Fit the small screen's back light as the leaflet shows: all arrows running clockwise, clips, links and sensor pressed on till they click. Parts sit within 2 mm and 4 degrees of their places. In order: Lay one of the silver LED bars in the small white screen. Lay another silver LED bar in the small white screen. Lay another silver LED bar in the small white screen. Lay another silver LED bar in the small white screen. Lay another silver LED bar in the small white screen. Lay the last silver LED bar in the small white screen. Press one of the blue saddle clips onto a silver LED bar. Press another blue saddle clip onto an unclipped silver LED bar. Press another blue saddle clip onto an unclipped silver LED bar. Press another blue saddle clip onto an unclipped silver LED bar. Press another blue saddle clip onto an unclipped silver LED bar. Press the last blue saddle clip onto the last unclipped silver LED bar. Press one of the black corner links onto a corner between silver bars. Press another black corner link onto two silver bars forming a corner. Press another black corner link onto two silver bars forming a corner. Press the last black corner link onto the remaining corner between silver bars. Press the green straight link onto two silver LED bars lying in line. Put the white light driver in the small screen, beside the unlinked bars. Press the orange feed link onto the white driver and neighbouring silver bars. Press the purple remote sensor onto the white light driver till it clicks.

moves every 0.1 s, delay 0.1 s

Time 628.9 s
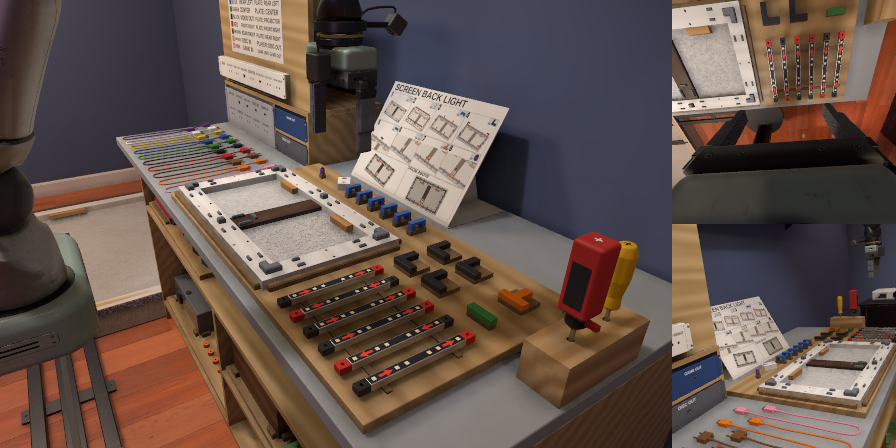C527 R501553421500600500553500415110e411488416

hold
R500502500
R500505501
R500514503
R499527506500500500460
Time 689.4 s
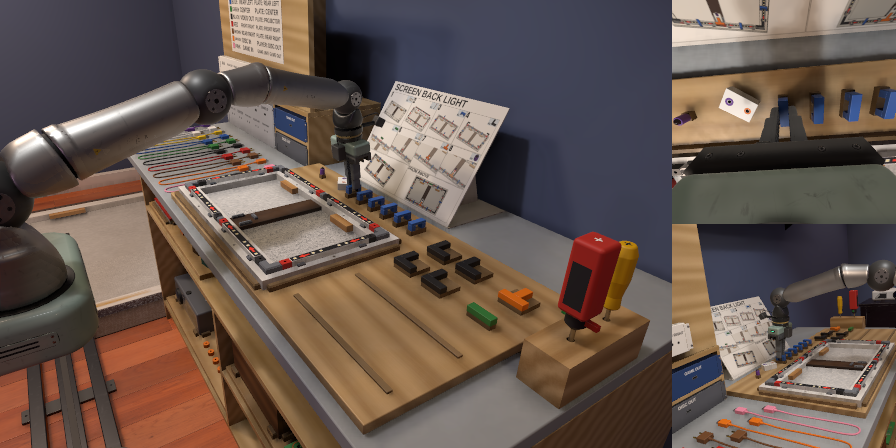C527 R510618540510599507553500415013e437548476

R481468506
R467472509
R456484513
R451495514
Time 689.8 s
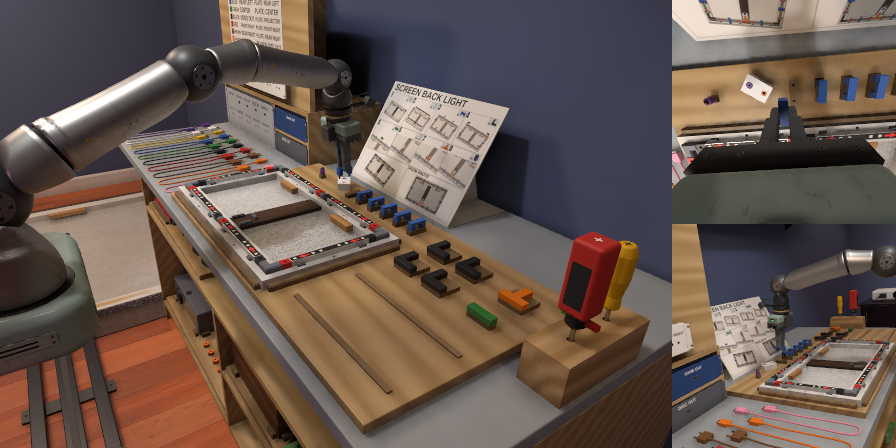C527 R502606543510599507553500415013e432535476

R452500513
R460505511
R469509509
R481513506
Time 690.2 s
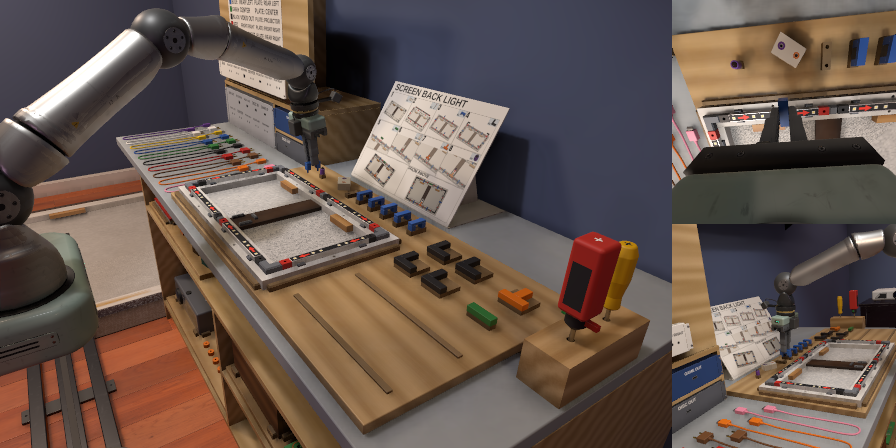C527 R482605548511599507553500415013e420522478

R490514503
R496513501
R499510500
R500506500
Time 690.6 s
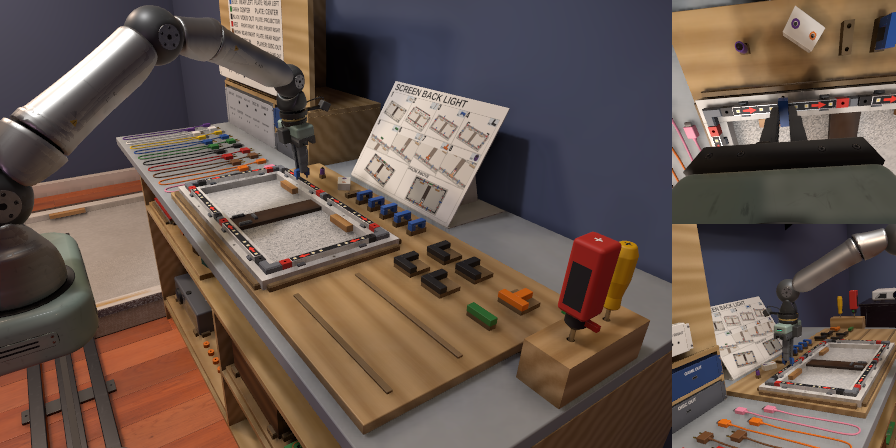C527 R476611550510599507553500415013e418522479

R500503500
hold
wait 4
R501501500
R501502500
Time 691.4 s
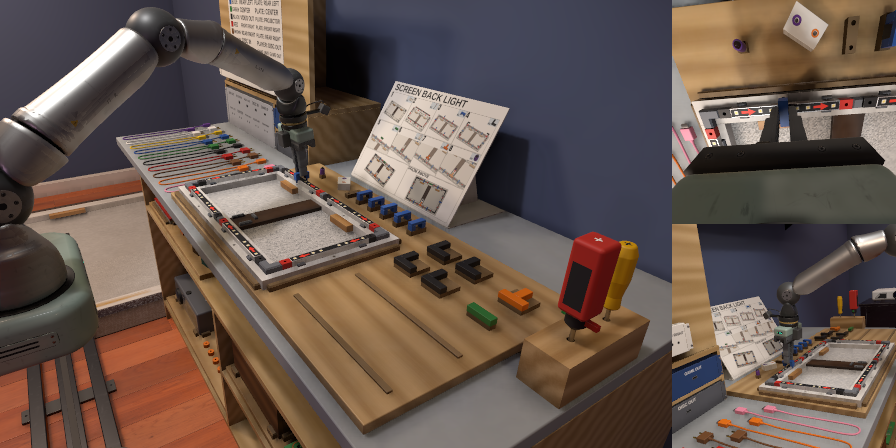C527 R476613550510599507553500415013e418523479

R500504500
R500505500
R500507500
R500509500
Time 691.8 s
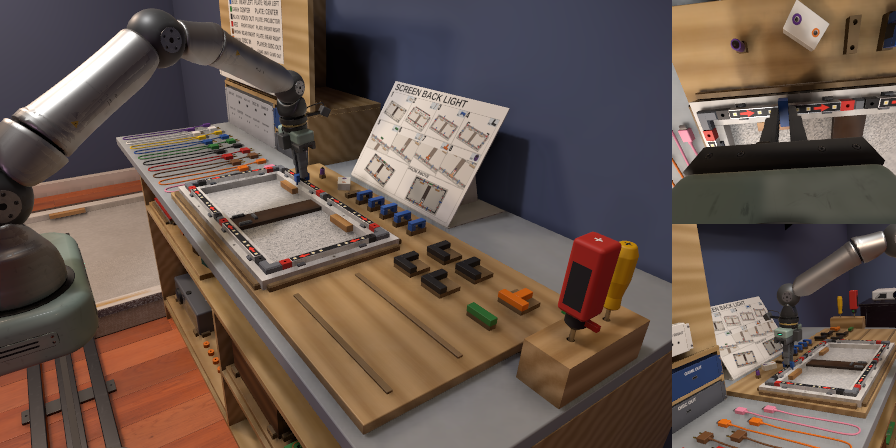C527 R476614550510599507553500415013e418523480

R500510500
R500510500
R500512500
hold
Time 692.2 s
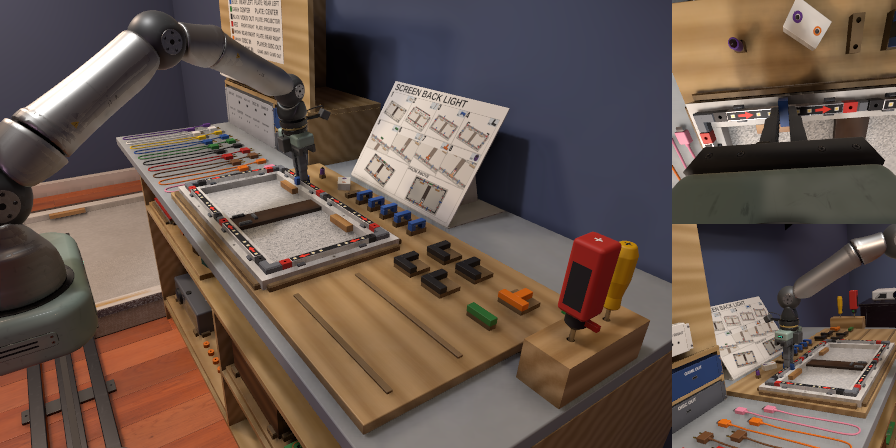C527 R476616550510599507553500415013e419524480

R500506500
R500501500
R500500500
hold
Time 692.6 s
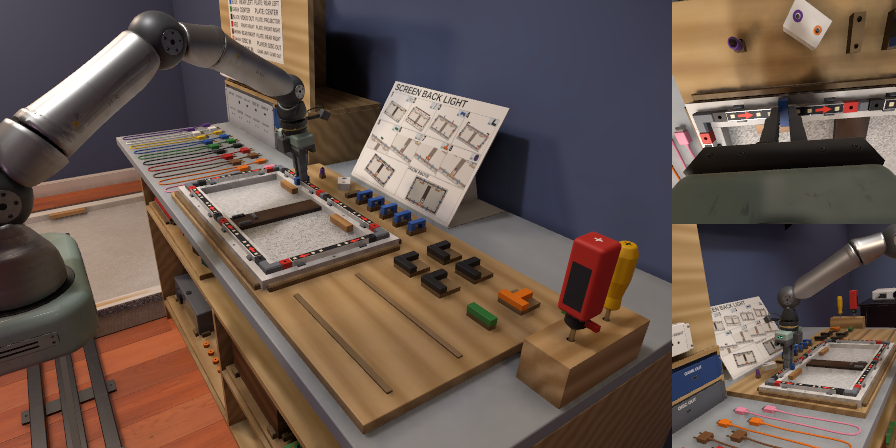C527 R476616550510599507553500415013e418524480

hold
R500500500500500500511
hold
R500500500
hold
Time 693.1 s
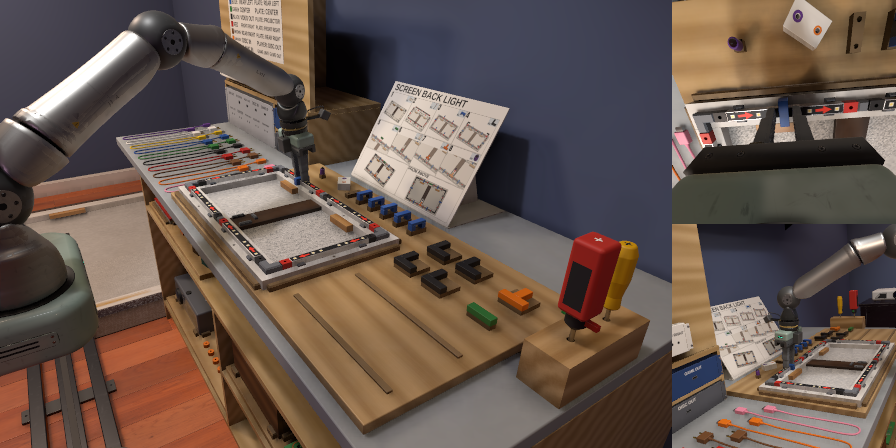C527 R476616550510599507553500415024e418524480

R501496500
R502490499
R508485496
R519482491
R532484484
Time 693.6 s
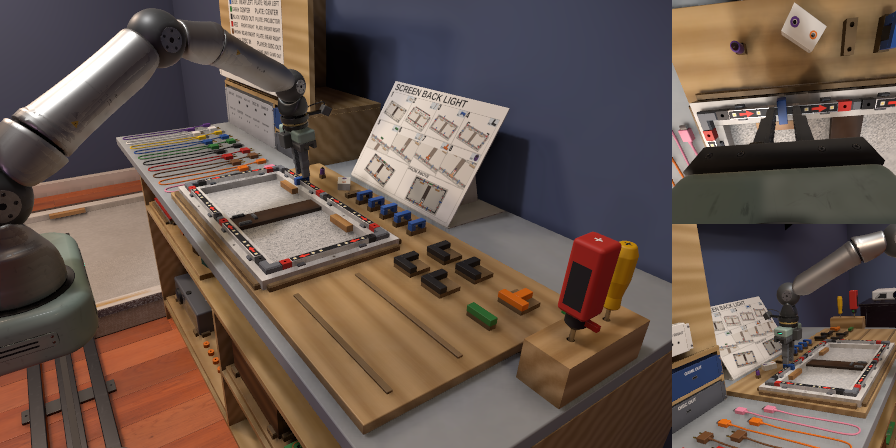C527 R478612549510599507553500415024e419523479

R544490477
R552497473499500501504
R555501472499499501500
R551504475
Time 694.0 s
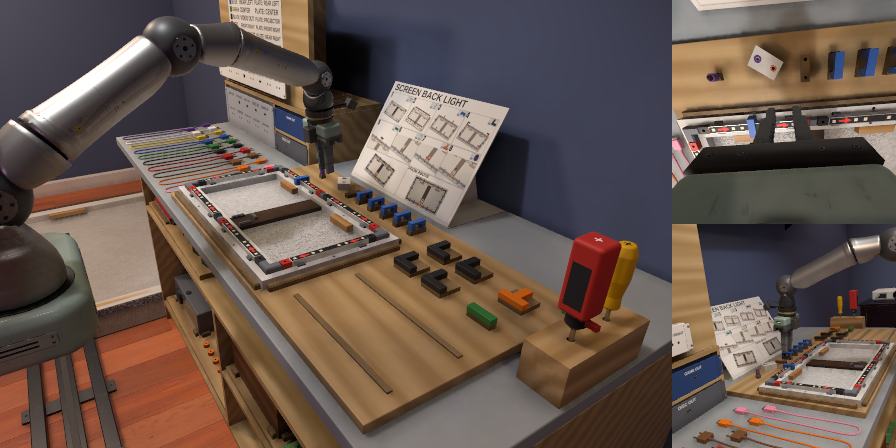C527 R496608540510599506553500415028e428528474

R543507478
R531509484
R519509491
R509506496500500500500
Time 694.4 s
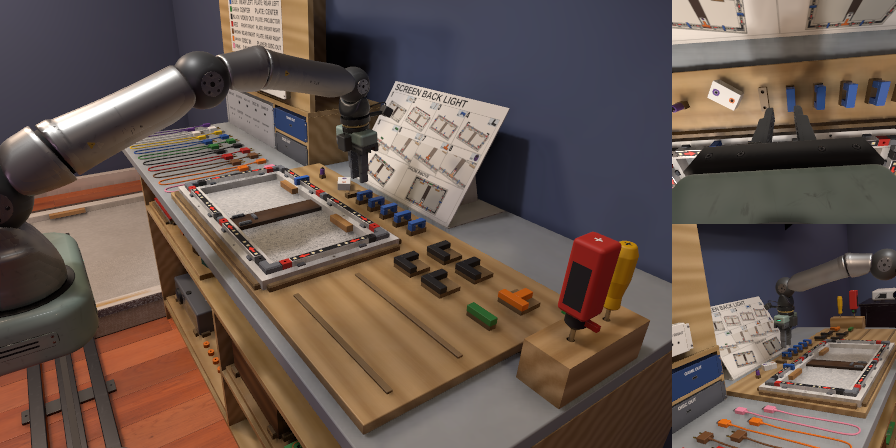C527 R515610531509599506554500416028e439541471

R503504498
R501502500
hold
hold
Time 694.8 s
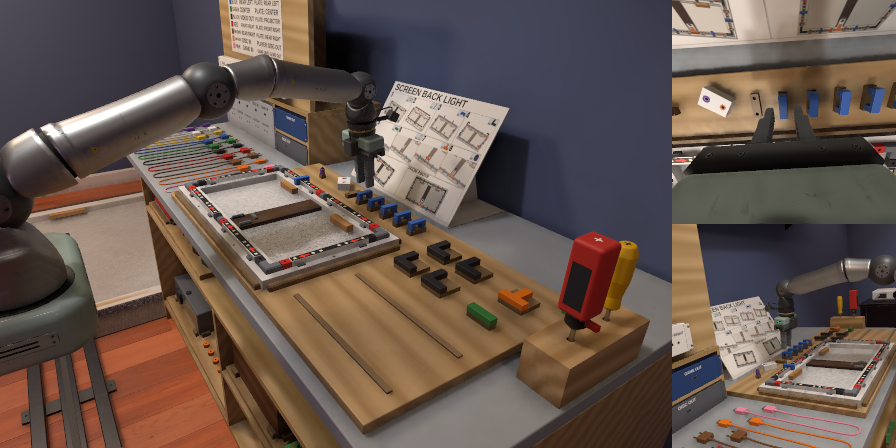C527 R517612530509599506554500416028e441545471

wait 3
R500502500
R500506500
R500510500
R499511500
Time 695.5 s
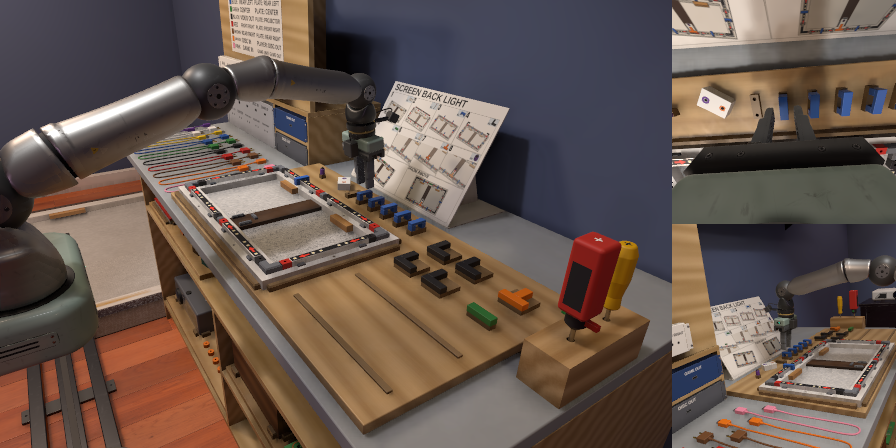C527 R517613530509599506554500416028e441545471

R499510500500501500500
R500508500
R500506500
hold
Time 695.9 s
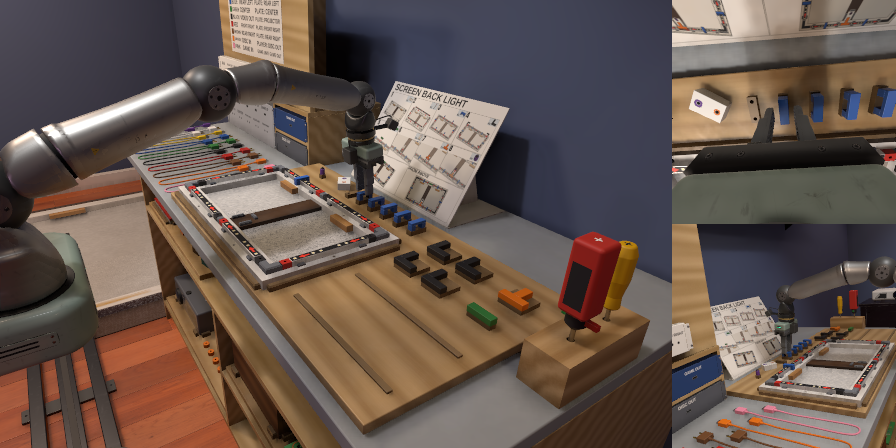C527 R517618530509599506553500415028e441546471

hold
R500500500500500500472
hold
hold
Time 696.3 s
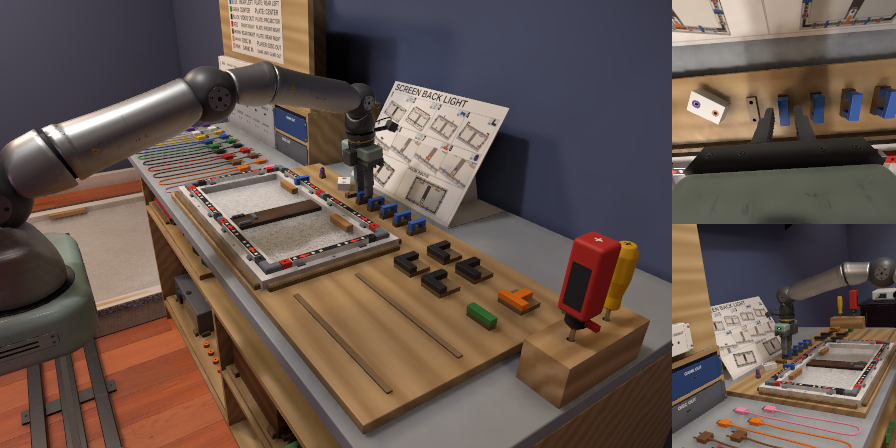C527 R517618530509599506553500415022e441546471

hold
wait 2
R500494500
R499486501500499500500
R492475503500496500500
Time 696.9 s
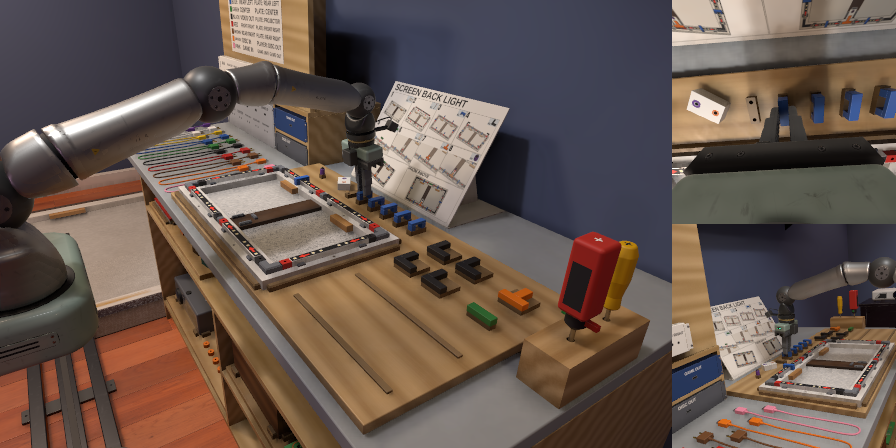C527 R517618530509599506553500415013e441546471

R483468506499491500500
R468470512500484500500
R455480517500477500500
R445488520500472500500
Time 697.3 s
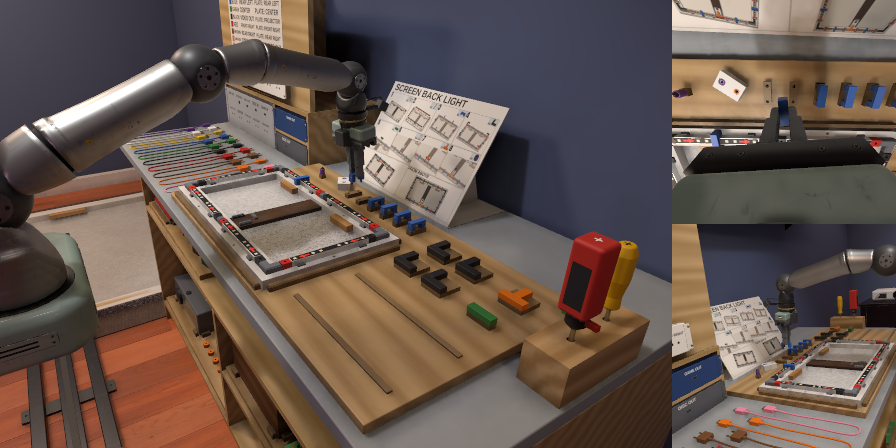C527 R509606533508599507565500424013e436534470

R441492522500469500500
R439495522499468500500
R439497522499468501500
R439500522500468501500
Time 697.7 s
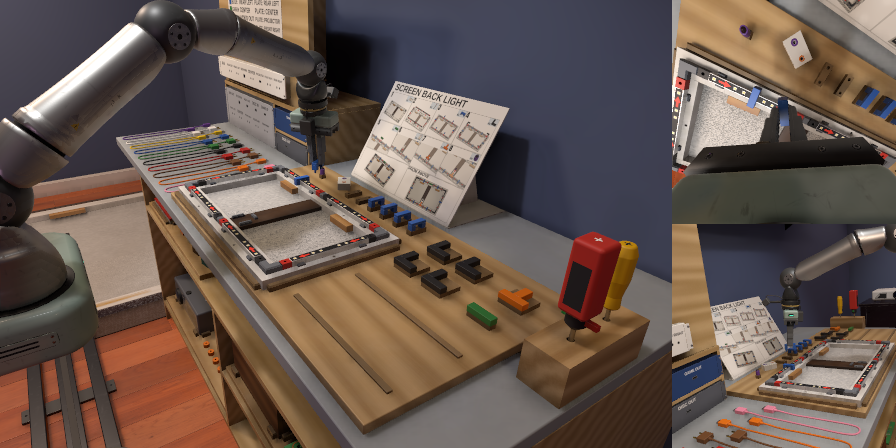C527 R484602542505599510592499461013e425518469

R439501522500469501500
R440503522500469500500
R441505521500469500500
R445506519500471500500
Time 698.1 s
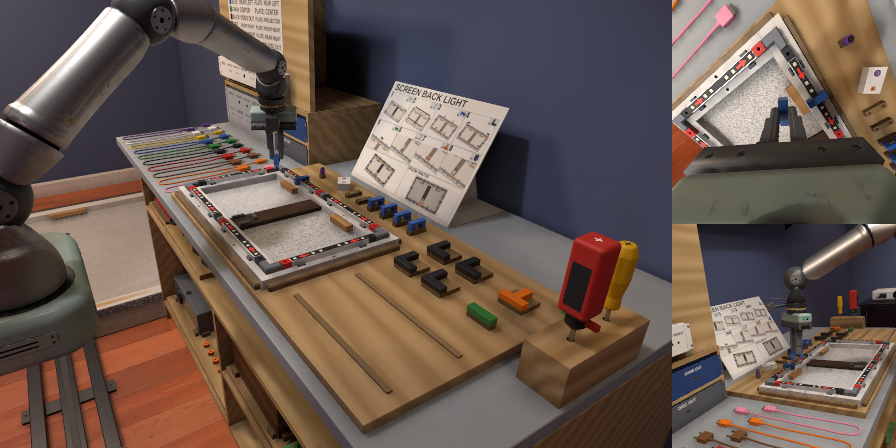C527 R457602551500599510600500508013e417512470

R451507517500475501500
R462510513500480501500
R472511510500485500500
R483513506500491500500
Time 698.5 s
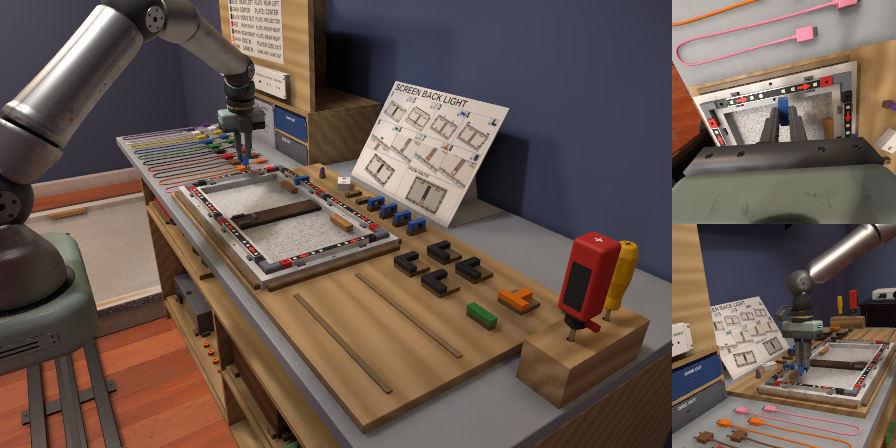C527 R435606558495599509589500545013e413512474

R491514503500496500500
R497512501
R499509500
R501506500
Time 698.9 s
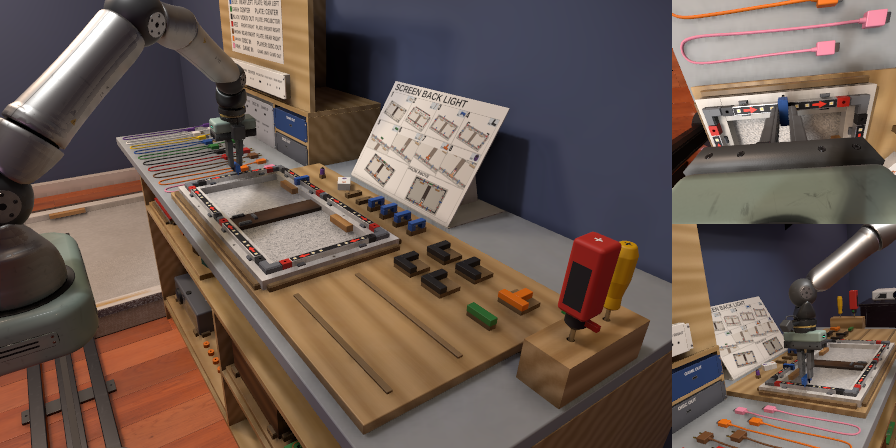C527 R430611560495599509585500553013e412514476

R501503500
hold
R500500500
hold
hold
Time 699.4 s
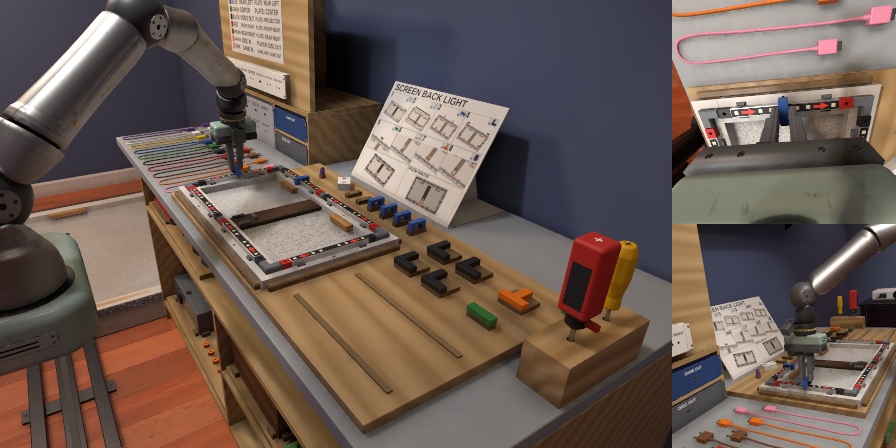C527 R430613560495599509585500553013e412515476

hold
R500501500
R500502500
R500504500500499501500
R500505500
R500507500500500500500
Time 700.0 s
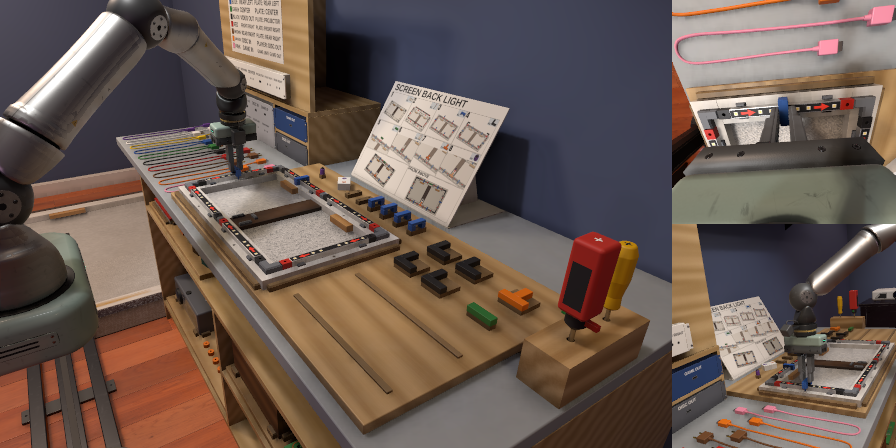C527 R430614560494599509585500553013e413515477

R500509500
R500509500
R500509500
R500511500
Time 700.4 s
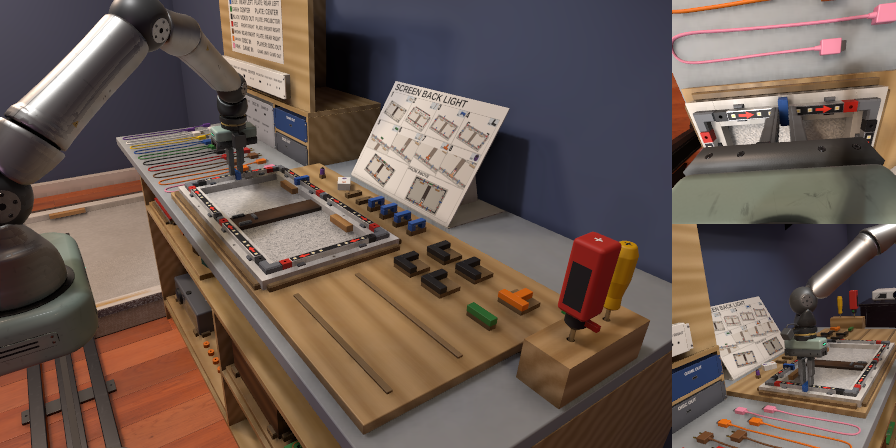C527 R430616560494599509585500553013e413516477

hold
R500506500
R500501500
R500500500
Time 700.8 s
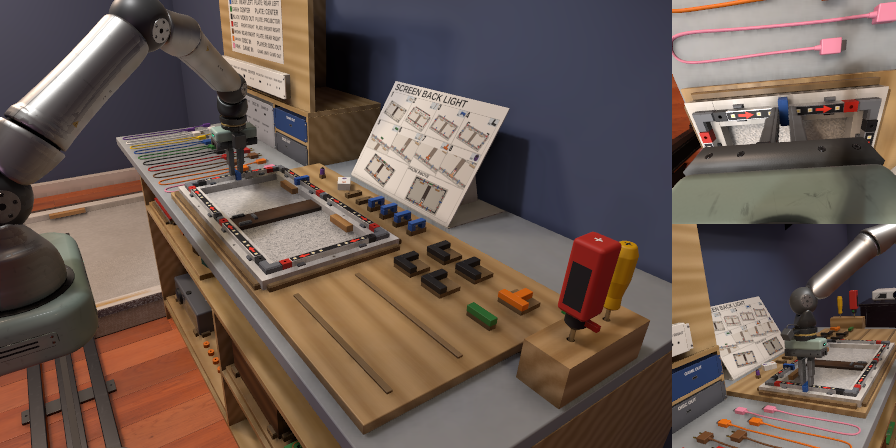C527 R430616560494599509585500553013e413516477

hold
hold
R500500500500500500511
hold
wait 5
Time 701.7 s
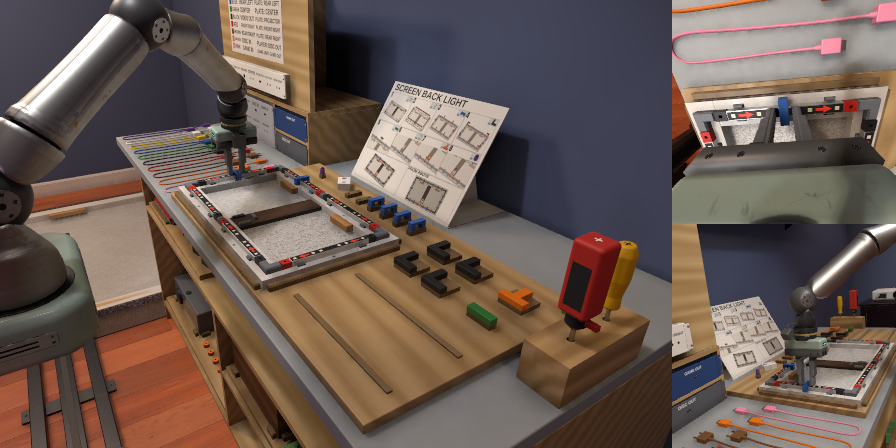C527 R430616560494599509585500553024e413516477

hold
R502496500500501500500
R504490498500502500500
R513484494500506500500
R525481489500512500500
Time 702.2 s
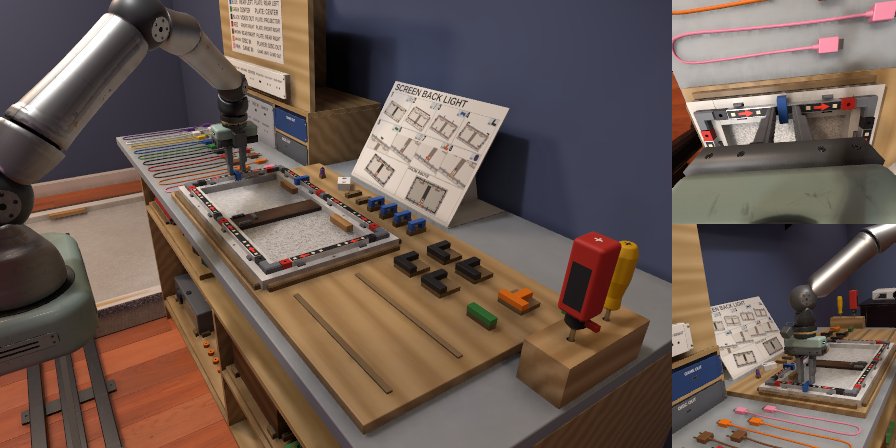C527 R431614560494599509585500552024e413515476

R538482484500518500500
R548488479500523500500
R555492476499526500504
R557494474499527500500
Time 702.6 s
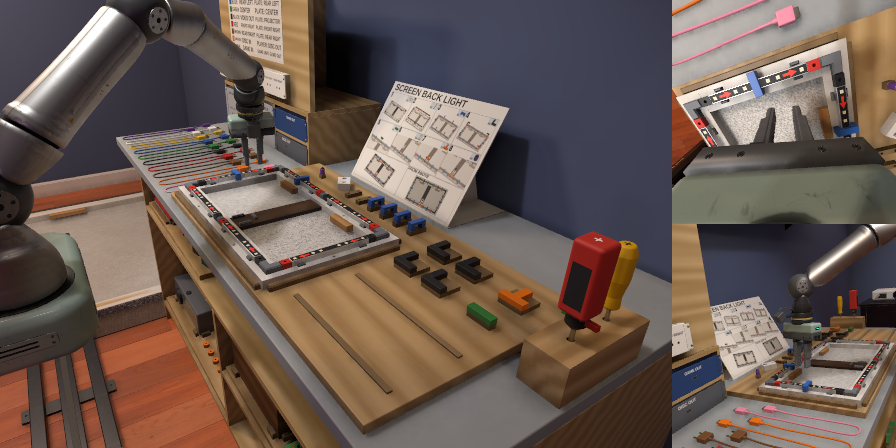C527 R447607553497599510596500528024e416512471

R557496474500528500500
R557497474500528500500
R557499475499527500500
R558501474499527500500
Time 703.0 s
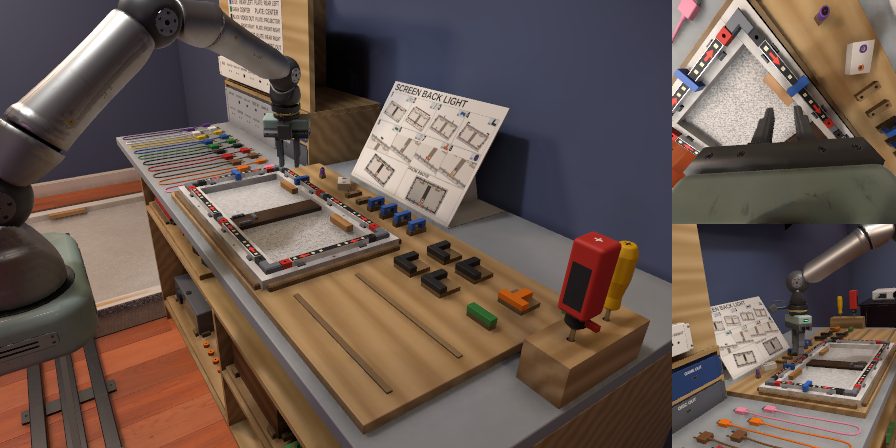C527 R472605542501600510599501486028e422514467

R557503474500528500500
R557504474500528499500
R556506475500527499500
R554508476500526500500
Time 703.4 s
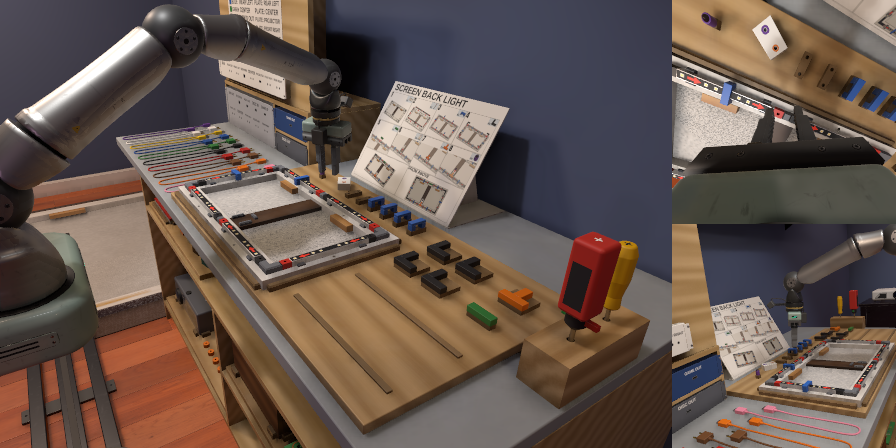C527 R498606531505600508585500447028e431523466

R549509478500523500500
R540510482499519500500
R528509486500514500500
R517509492500508500500
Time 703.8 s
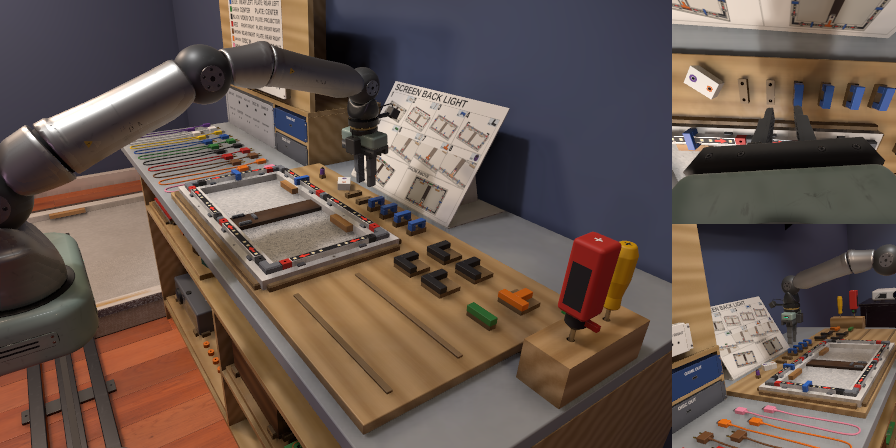C527 R519609521507600505561500421028e442539466

R509505496500504499500
R503504499
hold
hold
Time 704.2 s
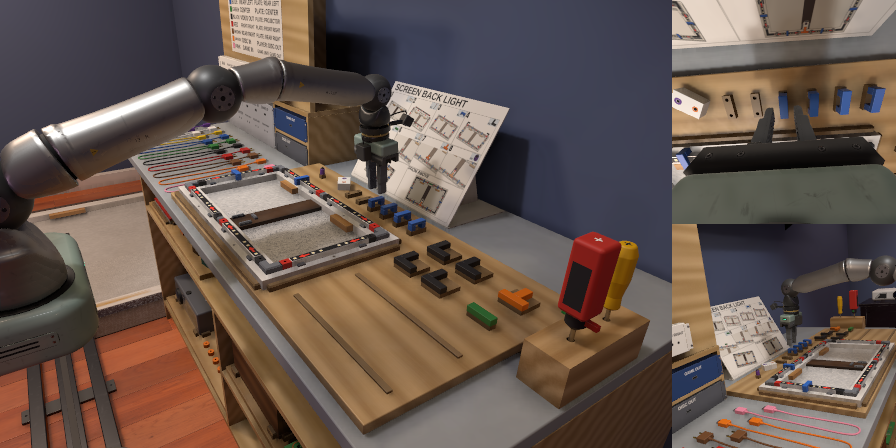C527 R524612519507600505554500416028e445545466

R500500501
hold
hold
hold
R500503500
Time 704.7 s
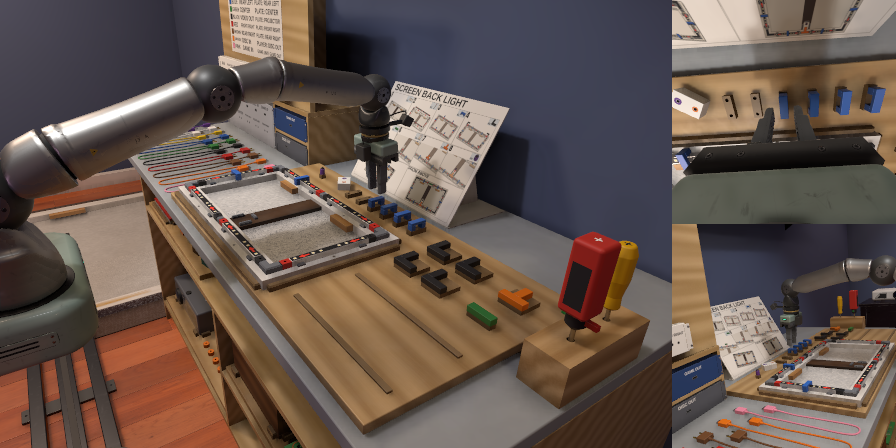C527 R524612519508600505554500416028e444545466

R500506500
R500510500
R500511501500501500500
R500510501
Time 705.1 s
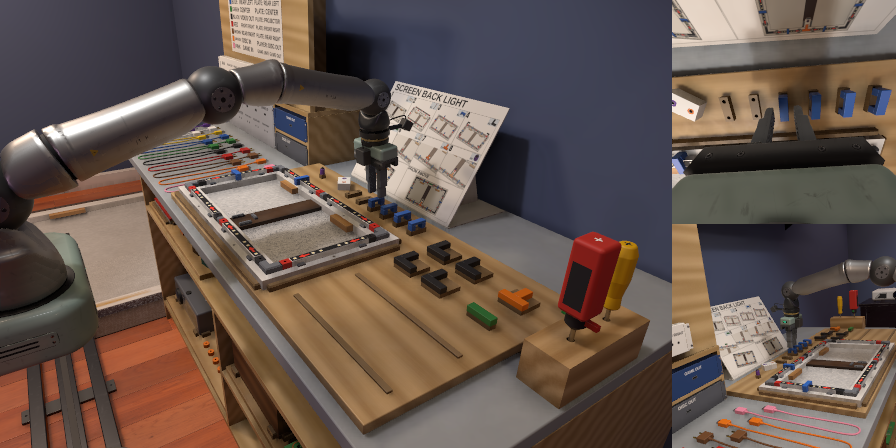C527 R524615519507600505554500416028e445546466

R500508500
R500505500
R500503500
hold
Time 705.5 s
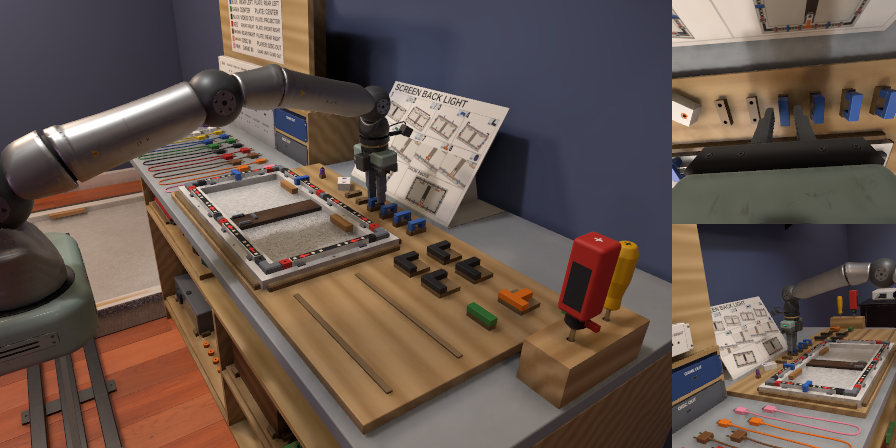C527 R524618519507600505553500415028e445547467

hold
R500500500500500500472
hold
hold
hold
